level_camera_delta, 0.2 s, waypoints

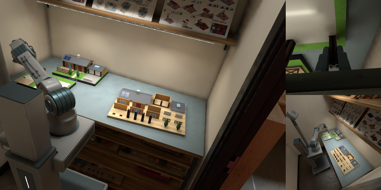R -748 785 1378, 9 93 36, -96 -1 28, 15. Base. Camera 854, 8 55 83, 99 -15 0

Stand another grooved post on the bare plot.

R499504499500500499485 B500500500
